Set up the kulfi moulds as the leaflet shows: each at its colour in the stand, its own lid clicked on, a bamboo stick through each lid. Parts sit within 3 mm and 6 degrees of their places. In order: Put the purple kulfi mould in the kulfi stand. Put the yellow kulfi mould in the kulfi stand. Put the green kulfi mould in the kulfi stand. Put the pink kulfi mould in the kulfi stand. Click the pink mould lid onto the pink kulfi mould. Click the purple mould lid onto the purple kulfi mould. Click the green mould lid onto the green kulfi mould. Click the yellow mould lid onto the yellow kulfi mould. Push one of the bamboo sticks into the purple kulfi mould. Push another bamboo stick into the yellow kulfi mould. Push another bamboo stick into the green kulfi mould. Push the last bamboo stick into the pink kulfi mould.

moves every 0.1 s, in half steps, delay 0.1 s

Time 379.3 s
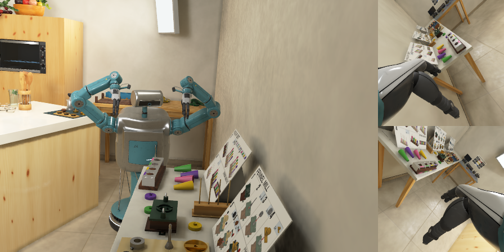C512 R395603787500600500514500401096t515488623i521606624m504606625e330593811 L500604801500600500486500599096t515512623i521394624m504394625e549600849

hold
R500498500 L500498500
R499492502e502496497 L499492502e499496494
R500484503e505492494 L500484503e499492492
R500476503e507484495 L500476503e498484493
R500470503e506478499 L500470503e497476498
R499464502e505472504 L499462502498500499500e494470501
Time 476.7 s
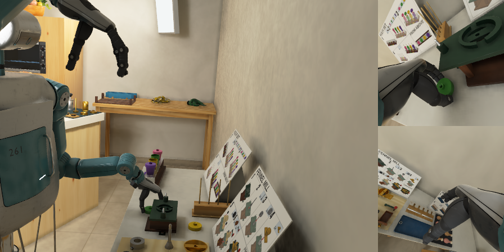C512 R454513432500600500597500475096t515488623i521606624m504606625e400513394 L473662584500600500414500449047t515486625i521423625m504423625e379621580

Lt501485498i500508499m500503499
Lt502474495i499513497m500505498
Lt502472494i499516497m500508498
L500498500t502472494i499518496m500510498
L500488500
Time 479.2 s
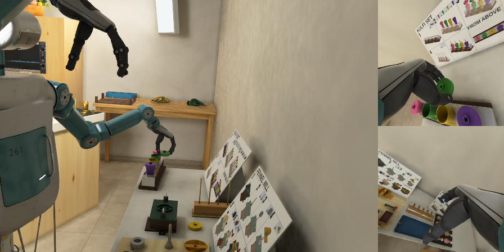C512 R455513432500600500597500475096t515488623i521606624m504606625e400513394 L479624663500600500413500450044t515483625i521424625m504424625e399595616

L456518592
L457520575
L463518557
L474514540
L482510526
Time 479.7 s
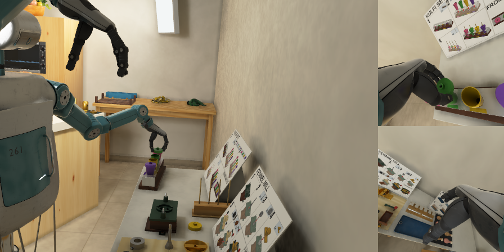C512 R454513432500600500597500475096t515488623i521606624m504606625e400513394 L469629683500600500414500450044t515483625i521424625m504424625e399589621

L492504514
hold
hold
hold
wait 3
L500510500499502502500
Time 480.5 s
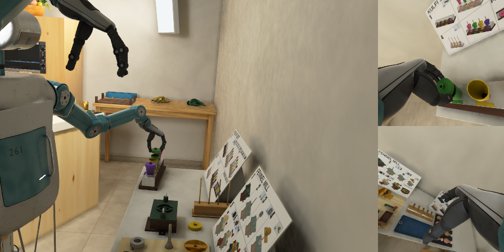C512 R455513432500600500597500475096t515488623i521606624m504606625e400513394 L467630686500600501414500450044t515483625i521424625m504424625e399588621

L500520500
L500522500497500500500
L500522500497500500500
L500518500
L500516500
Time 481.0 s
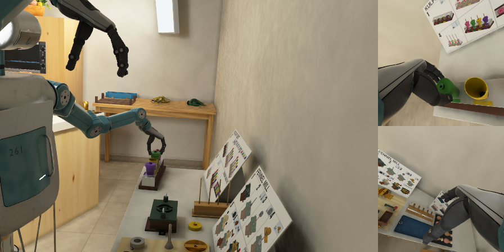C512 R455513432500600500597500475096t515488623i521606624m504606625e400513394 L467635686499600499413498450044t515483625i521424625m504424625e401588621

L500516500t501473493m501510497
L500516500
L500514500
L500518500
L498522499
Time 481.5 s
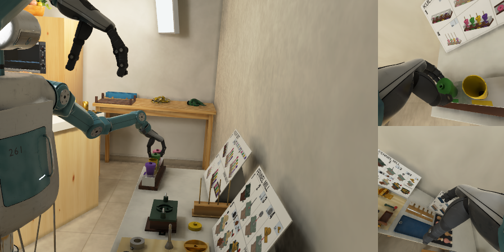C512 R454513432500600500597500475096t515488623i521606624m504606625e400513394 L467637686500600499413499450044t515483624i521425625m504425625e402588620

L498522499
L497514500
L496506499
hold
L498506499
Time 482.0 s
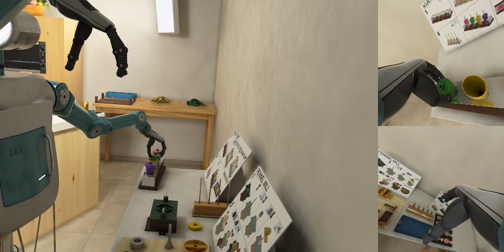C512 R454513432500600500597500475096t515488623i521606624m504606625e400513394 L467637686500600499413499450044t515484624i521425625m504425625e401588620

hold
hold
hold
L500500500500500500500
hold
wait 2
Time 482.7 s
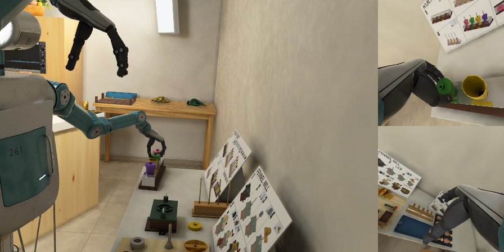C512 R454513432500600500597500475096t515488623i521606624m504606625e400513394 L467637686500600499413499450046t514485624i521424625m504424625e401588620

Lt502483497i499511498m500506499
Lt500497500i500502500m500501500
Lt500501500i500499500m500499500
Lt500501500i500498500m500498500
Lt500501500i500498500m500498500
Lt500502500i500498500m500497500
Lt500506500i500494500m500494500
Lt500505500
Lt501502500
hold
